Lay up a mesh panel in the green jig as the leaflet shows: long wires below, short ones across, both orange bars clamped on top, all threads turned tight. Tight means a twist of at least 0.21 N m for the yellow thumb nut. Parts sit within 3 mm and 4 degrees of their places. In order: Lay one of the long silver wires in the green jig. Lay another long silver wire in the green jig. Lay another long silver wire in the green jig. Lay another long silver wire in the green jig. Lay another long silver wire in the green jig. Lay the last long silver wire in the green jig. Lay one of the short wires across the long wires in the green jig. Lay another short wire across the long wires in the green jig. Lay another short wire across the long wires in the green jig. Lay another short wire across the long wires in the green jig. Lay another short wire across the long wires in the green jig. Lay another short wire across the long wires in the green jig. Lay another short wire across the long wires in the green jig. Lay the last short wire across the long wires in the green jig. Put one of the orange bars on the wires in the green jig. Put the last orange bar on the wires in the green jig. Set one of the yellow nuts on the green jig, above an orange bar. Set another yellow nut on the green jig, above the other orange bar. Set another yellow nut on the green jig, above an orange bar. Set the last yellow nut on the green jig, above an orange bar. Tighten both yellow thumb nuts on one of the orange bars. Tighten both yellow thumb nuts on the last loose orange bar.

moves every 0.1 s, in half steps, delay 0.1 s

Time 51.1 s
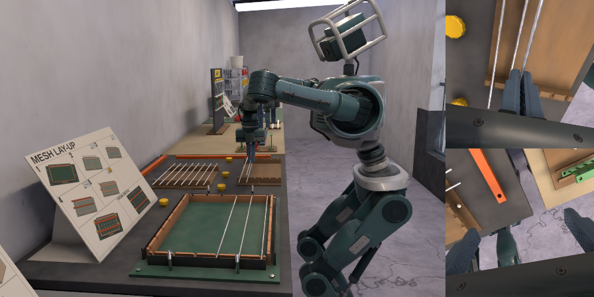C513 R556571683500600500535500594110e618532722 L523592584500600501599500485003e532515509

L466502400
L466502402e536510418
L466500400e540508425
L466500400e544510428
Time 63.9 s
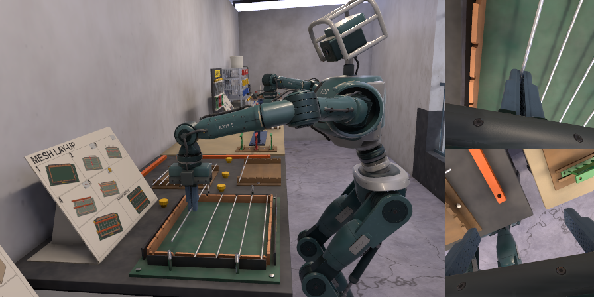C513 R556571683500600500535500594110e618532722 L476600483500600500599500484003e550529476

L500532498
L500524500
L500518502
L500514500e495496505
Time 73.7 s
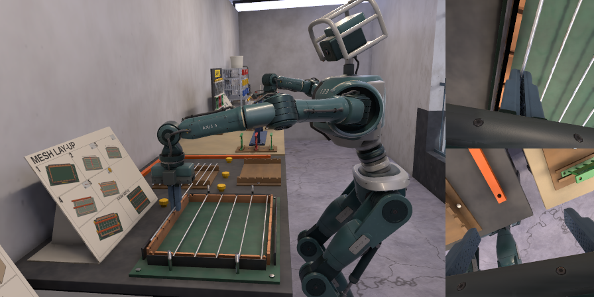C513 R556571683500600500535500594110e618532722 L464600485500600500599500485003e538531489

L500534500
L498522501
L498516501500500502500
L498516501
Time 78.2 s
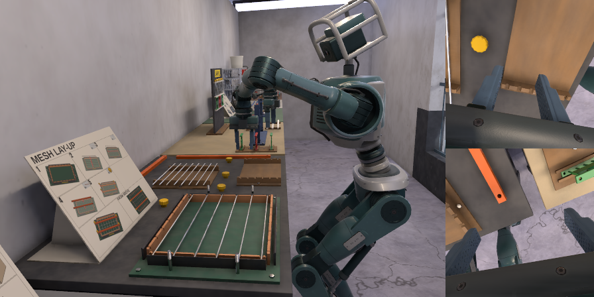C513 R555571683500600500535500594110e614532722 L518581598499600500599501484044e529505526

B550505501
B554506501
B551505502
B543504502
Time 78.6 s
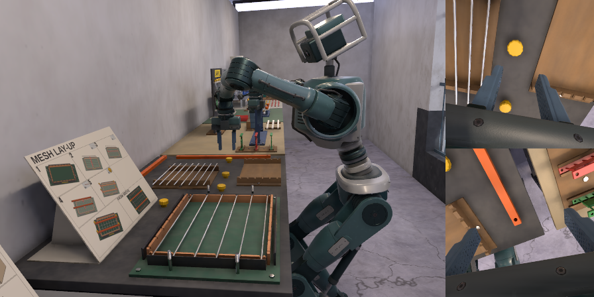C513 R535571684500600500535500594110e597532723 L499581599500600500599500485044e512505527

B530503501
B513502500
hold
hold
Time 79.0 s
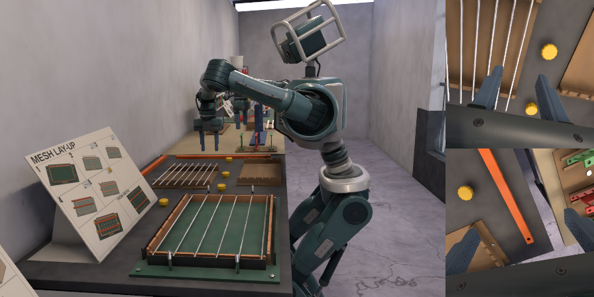C513 R521571684501600500534500594110e583532724 L484581599500600500599500485044e499505527

hold
hold
hold
hold
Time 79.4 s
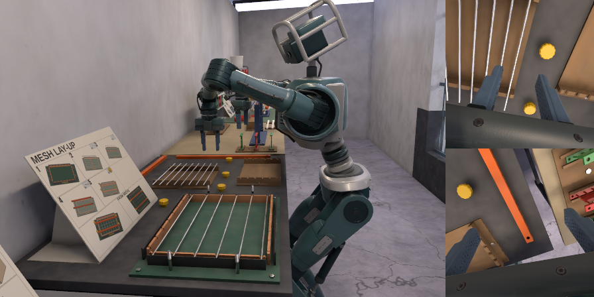C513 R522571684500600500534500594110e583532724 L485581599500600500599500485044e499505527

L498522500500500500474
L496548499
L497574497
L495586497e484538515
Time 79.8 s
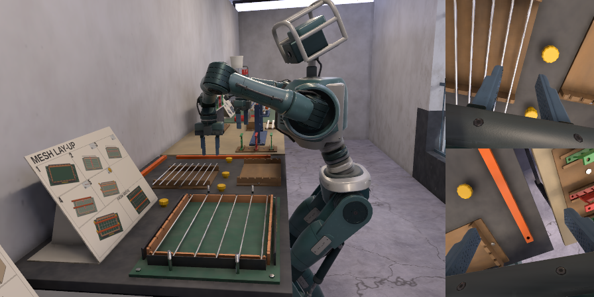C513 R522571684500600500534500594110e583532724 L485590599500600500599500485040e497510528

L496578499e488534516
L498562500500502500500e491528512
L498546500
L500536500500500500500
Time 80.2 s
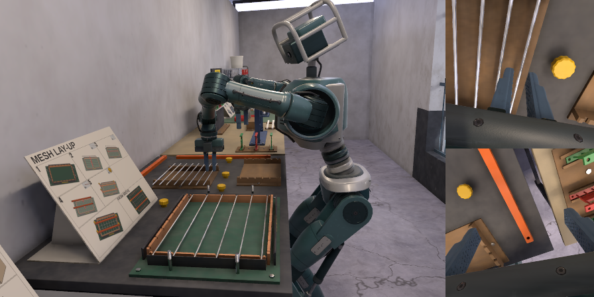C513 R522571684500600500534500594110e583532724 L484604598500600500599500484018e495517531

L500522500
L500508500
hold
hold
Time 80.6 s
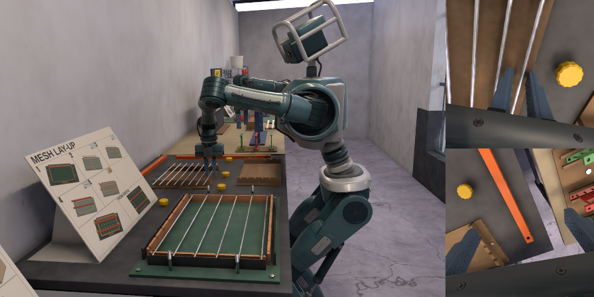C513 R522571684500600500534500594110e583532724 L484607598500600500599500484018e494518532

L500498500500500500482
hold
L500500500
hold
hold
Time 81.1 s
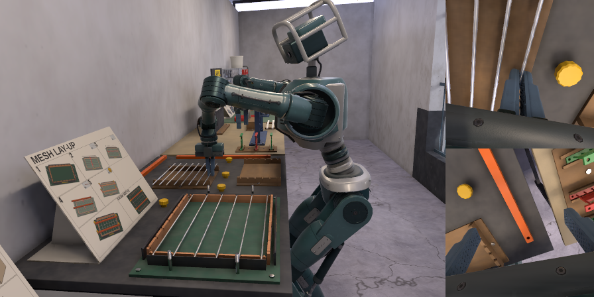C513 R522571684500600500534500594110e583532724 L484607598500600500599500484003e495518532

hold
L500478500
L501454496
L501434480500494500500
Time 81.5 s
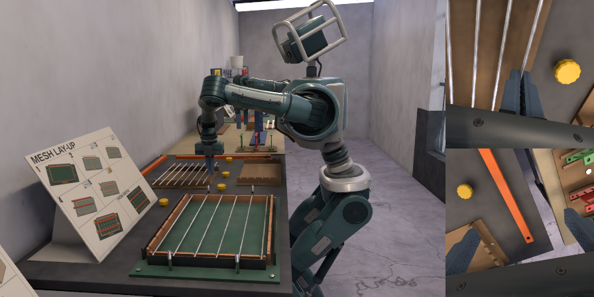C513 R522571684500600500534500594110e583532724 L484602598500600500599500484003e495516530

L500430455500488500500e518456449
L501452426500480500500e523462427
L502482404500472500500e525480409
L504498394500470498500e530490406
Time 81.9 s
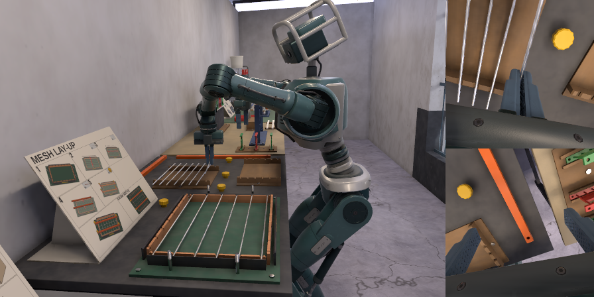C513 R522571684500600500534500594110e583532724 L484593584499600500600501499003e500509515

L503498392499470498500
L502500394498470500500
L502500394498470500500e546516402
L502500394500470500500e552530401
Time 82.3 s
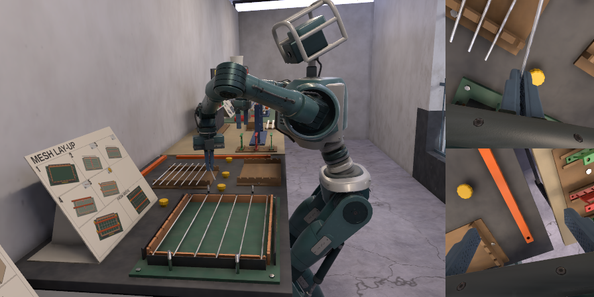C513 R522571684500600500534500594110e583532724 L485592560500600500598500521003e509510494

L502500394500470500500e558544403
L502500396498470500500e562552410
L502500396498470500500e568552419
L503502392498470500500e577550426
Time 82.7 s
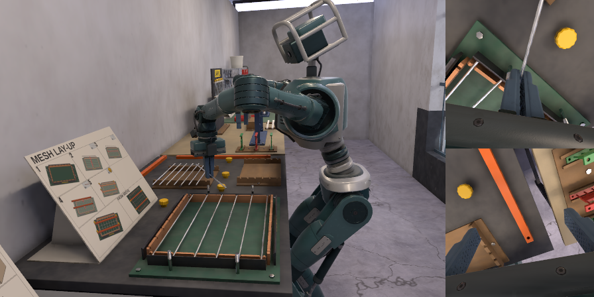C513 R522571684500600500534500594110e583532724 L486592537500600500590500543003e523520474

L502500394500470500500
L500500393500470500500
L500500393498470500500
L500500393498472500500
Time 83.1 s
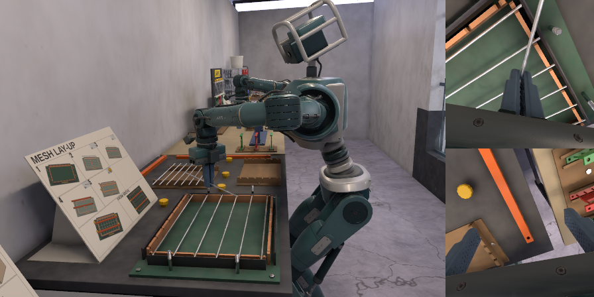C513 R522571684500600500534500594110e583532724 L486592514500600501578500562003e540530462

L500498393498470500500
L500500393498470500500
L502500394500470500500
L502500394500470500500
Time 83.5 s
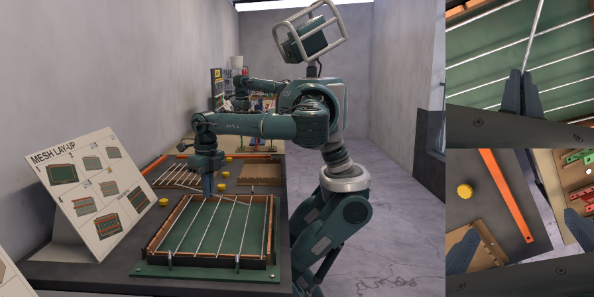C513 R522571684500600500534500594110e583532724 L487592494500600500565500576003e551536458

L500500395498470500500
L500500395498472500500
L500498393498470500500e525520500
L502500394500470500500
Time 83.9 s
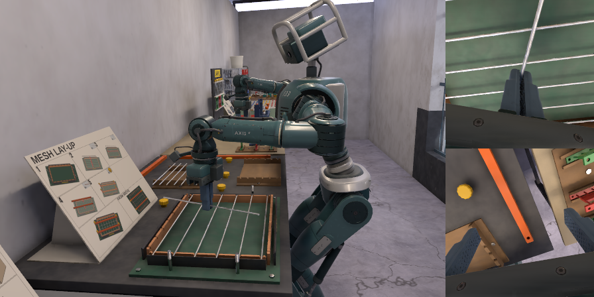C513 R522571684500600500534500594110e583532724 L487592468500600500544500590003e562543456

L500500393500470500500
L500500395498472500500
L501500402498472500500
L500498422498478501500
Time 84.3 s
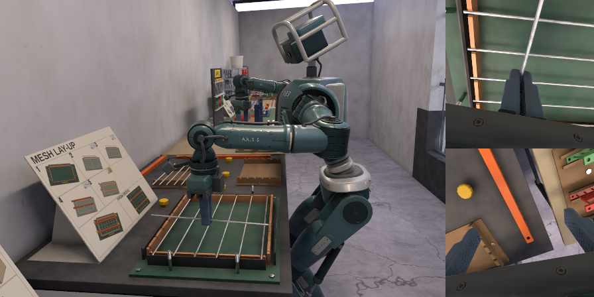C513 R522571684500600500534500594110e583532724 L488592445501600501523499597003e562543456

L499498444498484501500
L499498471
hold
L498500500500500500500
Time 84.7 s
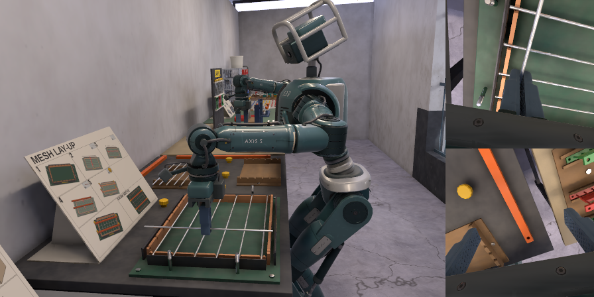C513 R522571684500600500534500594110e583532724 L488592438500600500516500599003e561542456

hold
hold
L500518500
L499538498
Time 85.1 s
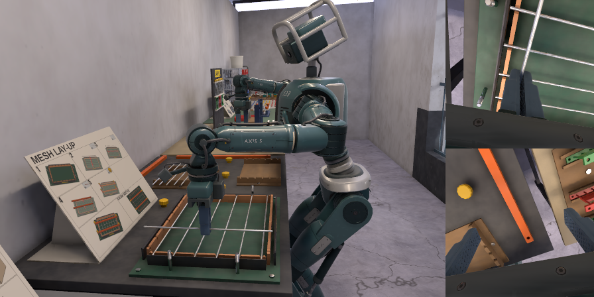C513 R522571684500600500534500594110e583532724 L488593438500600500516500599003e561542456

L499546496500498500500
L500542498
L500534498
L500524498
